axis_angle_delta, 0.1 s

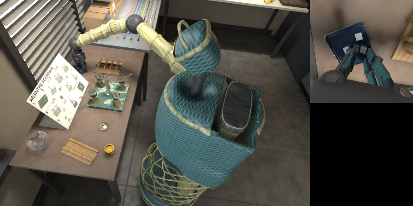R 962 -285 791, 0 0 -100, -98 -19 0, 25. Base. Camera 34 593 1869, 19 -59 -78, -92 -39 7

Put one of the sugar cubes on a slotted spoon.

position: 0.0 0.0 -0.1; gripper: 1.5
base: 0.0 0.0 0.0
